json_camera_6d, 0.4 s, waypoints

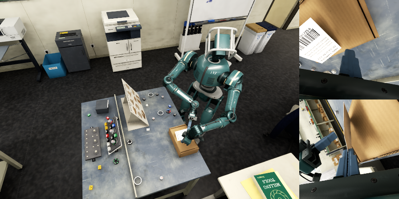R 311 238 1290, -30 93 -23, 15 29 95, 0. L 251 318 1222, -27 54 80, -47 65 -60, 0. Base. Camera 2009, 1 -68 -73
{"right": {"position": [0.311, 0.238, 1.290], "rotation": [-0.942, -0.249, 0.225, 0.151, 0.287, 0.946], "gripper": 0.000}, "left": {"position": [0.251, 0.318, 1.222], "rotation": [0.839, 0.539, -0.076, -0.471, 0.648, -0.599], "gripper": 0.000}, "base": [0.000, 0.000, 0.000]}

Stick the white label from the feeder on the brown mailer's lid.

{"right": {"position": [0.312, 0.248, 1.325], "rotation": [-0.942, -0.249, 0.225, 0.151, 0.287, 0.946], "gripper": 0.000}, "left": {"position": [0.251, 0.318, 1.222], "rotation": [0.838, 0.540, -0.076, -0.471, 0.648, -0.599], "gripper": 0.000}, "base": [0.000, 0.000, 0.000]}
